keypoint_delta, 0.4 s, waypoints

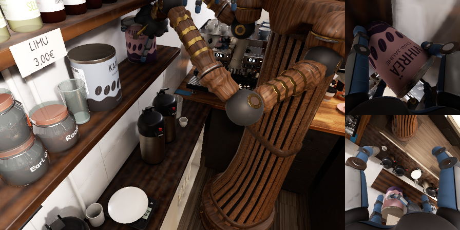R 152 205 1037, 1 100 -2, -48 -2 -88, 195, tips 0 -110 179, 109 0 179, 0 109 179, -109 0 179. L -133 308 1006, -45 55 71, -89 -23 -39, 132, tips 0 78 179, 124 0 174, 1 -74 179, -120 0 175. Camera 1081, 0 61 79, 100 -1 0

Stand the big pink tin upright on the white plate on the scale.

R501500498499499501499500501 L510492460515505507489499493t500473496i505500497m497541491r504500502
